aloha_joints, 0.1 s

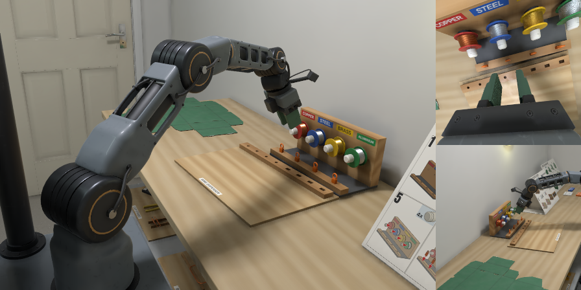R joints -27 45 58 -16 56 -144, 658 261 960, 43 -3 -90, -5 -100 1, 30. Torso joints 402. Base. Camera -4 -639 1314, 40 84 -37, 90 -43 2
[-0.477, 0.777, 1.005, -0.275, 0.986, -2.512, 0.32, 0.402, 0.000, 0.000, 0.000]

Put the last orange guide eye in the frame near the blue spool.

[-0.477, 0.775, 1.001, -0.273, 0.994, -2.514, 0.32, 0.402, 0.000, 0.000, 0.000]
